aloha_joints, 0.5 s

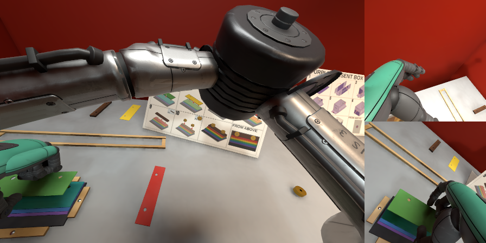R joints 137 -7 -95 98 79 -95 118, 450 165 42, 3 3 -100, 97 -24 2, 25, tips 16 19 107, 17 74 107, 6 45 63, -10 42 55, -22 42 50. L joints 109 124 -15 134 111 -88 109, 340 349 333, 72 -40 -57, -43 -90 9, 96, tips 15 12 123, 21 -106 124, 4 -106 125, -13 -107 122, -28 -104 102. Torso joints 76. Base. Head -20 14. Camera 258 -32 306, 75 -33 -57, -32 -94 13
[1.895, 2.160, -0.263, 2.331, 1.945, -1.529, 1.902, 1.00, 0.015, 0.012, 0.123, 0.021, -0.106, 0.124, 0.004, -0.106, 0.125, -0.013, -0.107, 0.122, -0.028, -0.104, 0.102, 2.393, -0.125, -1.659, 1.704, 1.376, -1.653, 2.057, 0.26, 0.016, 0.019, 0.107, 0.017, 0.074, 0.107, 0.006, 0.045, 0.063, -0.010, 0.042, 0.055, -0.022, 0.042, 0.050, 0.076, 0.000, 0.000, 0.000, -0.350, 0.250]

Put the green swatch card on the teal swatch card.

[1.892, 2.159, -0.257, 2.328, 1.946, -1.531, 1.902, 1.00, 0.015, 0.012, 0.123, 0.021, -0.106, 0.124, 0.004, -0.106, 0.125, -0.013, -0.107, 0.122, -0.028, -0.104, 0.102, 2.344, -0.125, -1.650, 1.714, 1.325, -1.680, 2.074, 0.11, 0.016, 0.026, 0.105, 0.017, 0.068, 0.105, 0.006, 0.045, 0.063, -0.011, 0.043, 0.055, -0.022, 0.042, 0.050, 0.075, 0.000, 0.000, 0.000, -0.348, 0.250]
